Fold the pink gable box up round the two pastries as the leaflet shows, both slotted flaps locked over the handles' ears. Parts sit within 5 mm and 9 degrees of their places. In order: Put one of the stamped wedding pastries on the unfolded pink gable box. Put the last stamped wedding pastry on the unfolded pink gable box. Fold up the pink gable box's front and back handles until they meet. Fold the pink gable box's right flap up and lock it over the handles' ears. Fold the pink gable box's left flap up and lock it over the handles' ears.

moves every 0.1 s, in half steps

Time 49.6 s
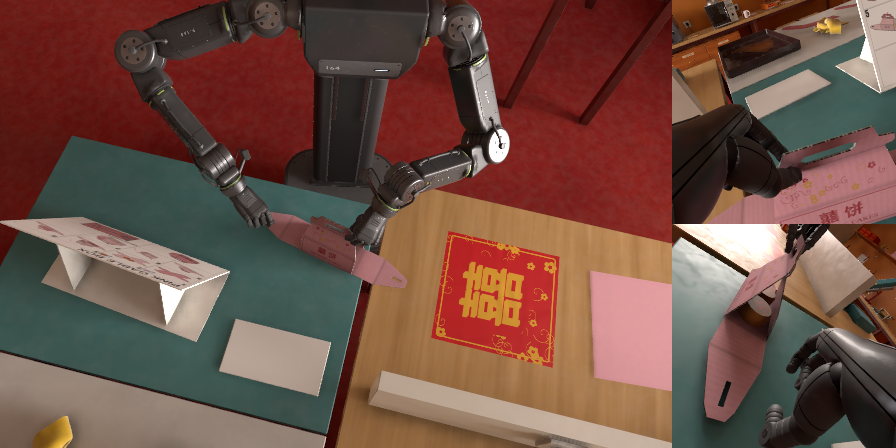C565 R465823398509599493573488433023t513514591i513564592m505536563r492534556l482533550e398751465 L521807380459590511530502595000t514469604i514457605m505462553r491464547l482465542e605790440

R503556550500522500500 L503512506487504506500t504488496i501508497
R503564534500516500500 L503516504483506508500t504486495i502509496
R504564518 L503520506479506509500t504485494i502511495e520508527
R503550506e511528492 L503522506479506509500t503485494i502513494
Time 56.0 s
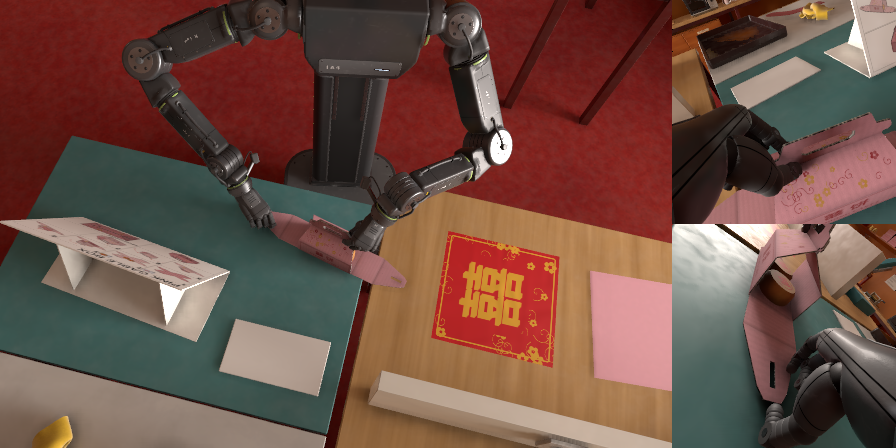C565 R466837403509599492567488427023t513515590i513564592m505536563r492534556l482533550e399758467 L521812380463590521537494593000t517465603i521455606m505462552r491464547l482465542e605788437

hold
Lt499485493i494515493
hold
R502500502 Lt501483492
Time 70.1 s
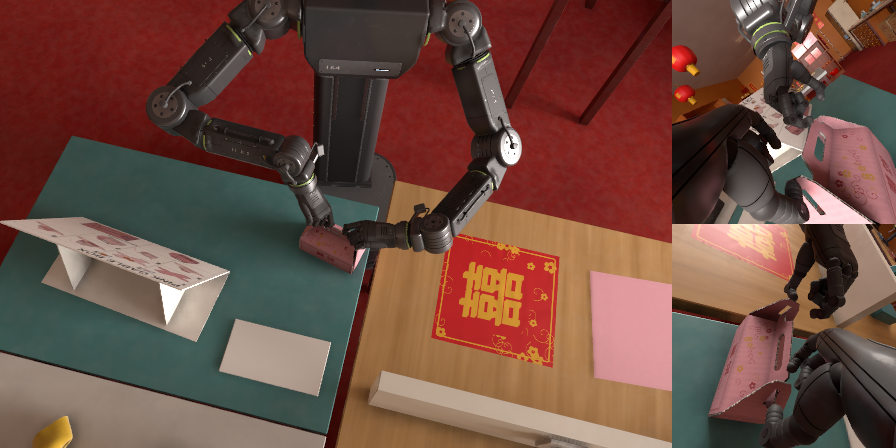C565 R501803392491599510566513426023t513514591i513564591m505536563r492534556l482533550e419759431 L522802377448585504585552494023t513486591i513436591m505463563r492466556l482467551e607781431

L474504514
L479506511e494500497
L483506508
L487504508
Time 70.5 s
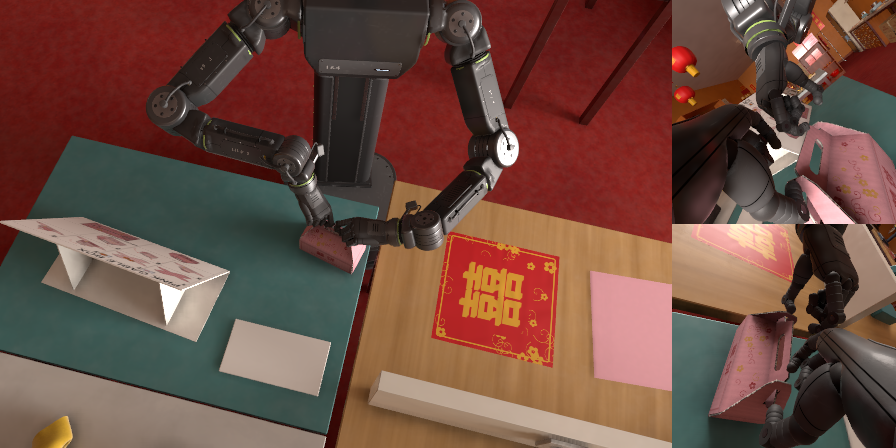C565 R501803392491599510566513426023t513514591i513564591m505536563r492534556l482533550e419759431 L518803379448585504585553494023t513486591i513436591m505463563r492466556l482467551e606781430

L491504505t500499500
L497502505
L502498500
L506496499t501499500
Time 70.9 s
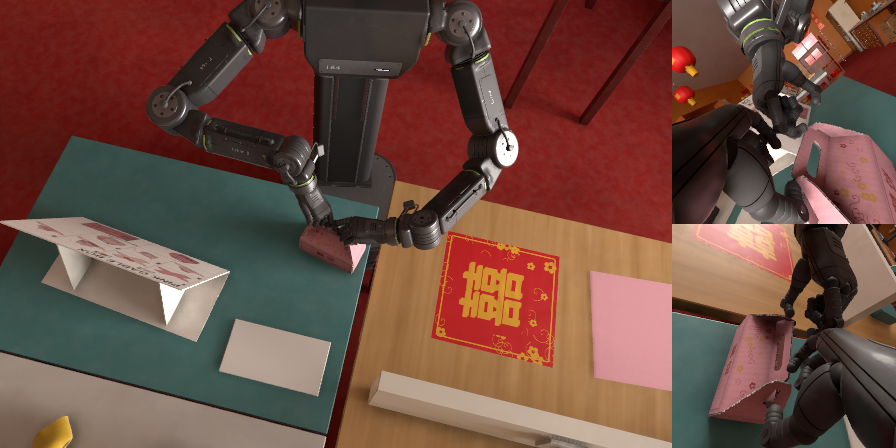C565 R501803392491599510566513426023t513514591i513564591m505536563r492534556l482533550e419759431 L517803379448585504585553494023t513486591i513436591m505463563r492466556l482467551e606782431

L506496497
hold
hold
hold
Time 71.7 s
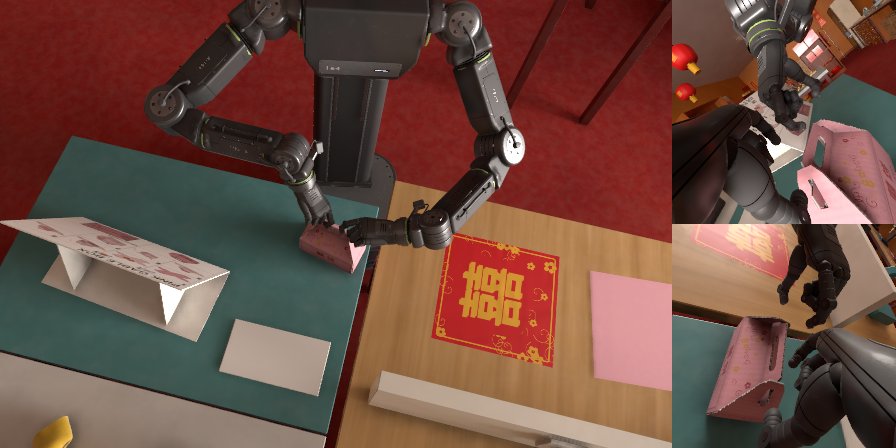C565 R500800391492599509566512426035t513509593i512578596m505536563r492534556l482533550e418758431 L525801377450586503586551496039t513495597i512423600m505463563r492466556l482467551e610780431

R449472497482512486500t500486512i501512509 L610488509501480478500t500516509i501487508
R431488496475516483500t498484509 L615490512501480478500t502513504
R420502493473518480500t502487504 L615492510501480478500t500508500i500496499e580456541
R418508489471518478500t500493500i500502500 L610494509503480477500
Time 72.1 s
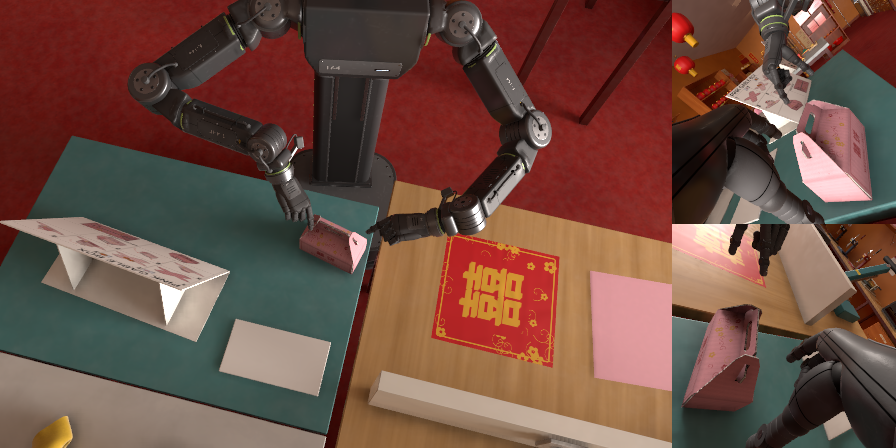C565 R488797390503600495559495419058t513491604i513587604m505536563r492534556l482533550e408755443 L545799379461592497592539507059t514510603i513413604m505463563r492466556l482467551e624774438

R418508489469518478500t500497499 L592494505501482482500
R420508491469518480500 L569496504502488486500
R428506494473516482500 L541498504501494492500
R443506496480512487500
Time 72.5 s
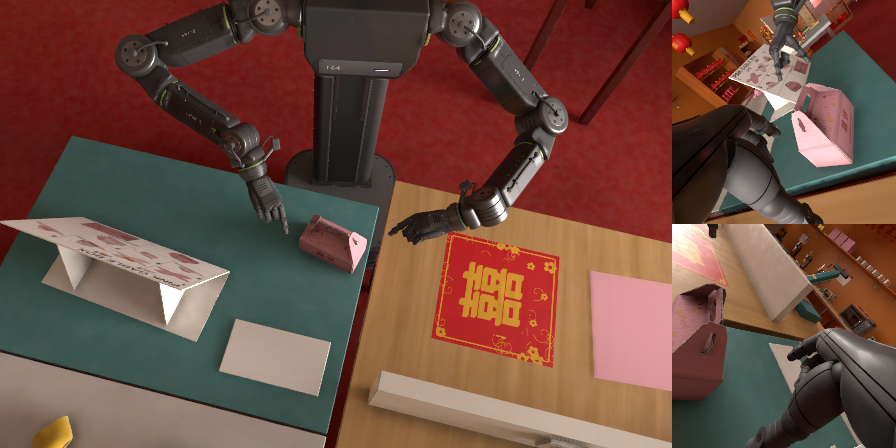C565 R477798388512597479550476417060t513489603i513589603m505536563r492534556l482533550e399750459 L556798379469595496594532514060t513510603i513411604m505463563r492466556l482467551e632768443

R465504497489506491500
hold
R496500501
hold
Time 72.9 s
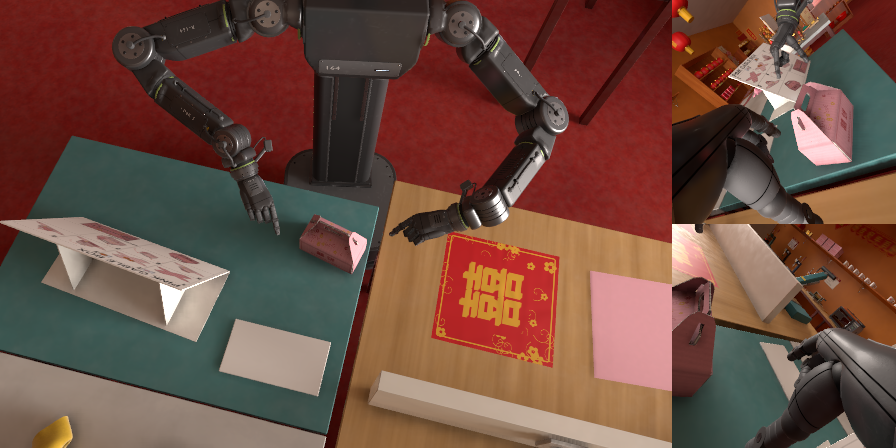C565 R472799387515595474546470417061t513489603i513589603m505536563r492534556l482533550e397748464 L557799379469595496594531514060t513511603i513411604m505463563r492466556l482467551e633768444

hold
hold
hold
hold
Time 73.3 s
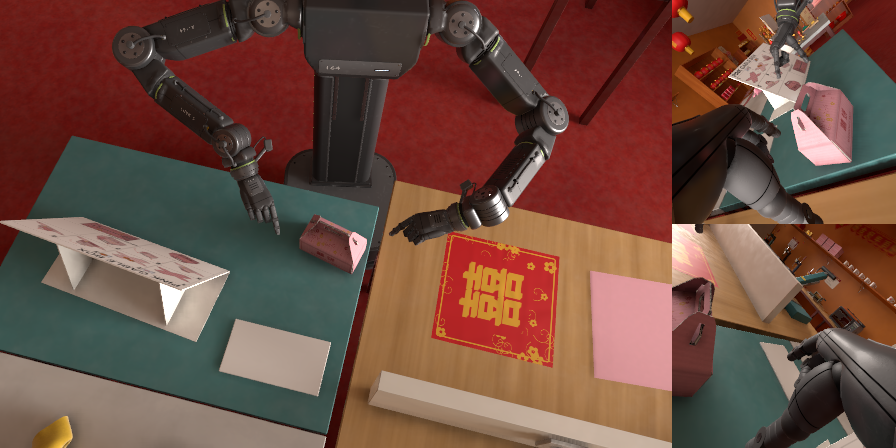C565 R472799387515595474546470417061t513489603i513589603m505536563r492534556l482533550e397748464 L557799379469595496594531514060t513511603i513411604m505463563r492466556l482467551e633768444

hold
hold
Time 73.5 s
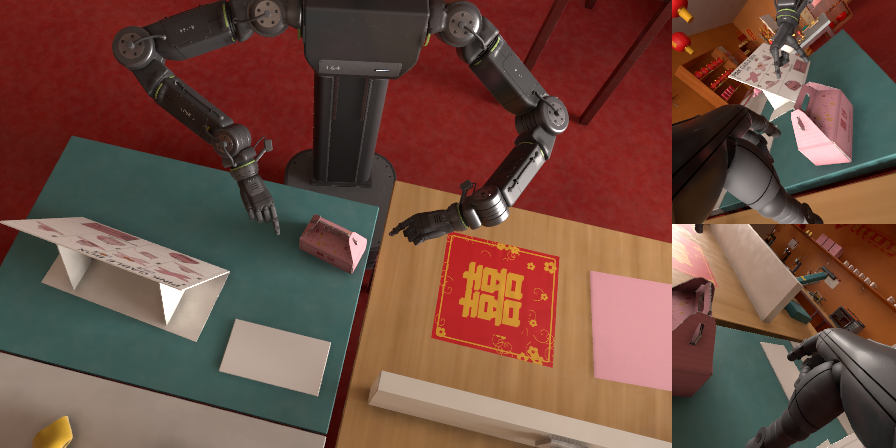C565 R472799387515595474546470417061t513489603i513589603m505536563r492534556l482533550e397748464 L557799379469595496594531514060t513511603i513411604m505463563r492466556l482467551e633768444

hold
hold
hold
hold
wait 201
done
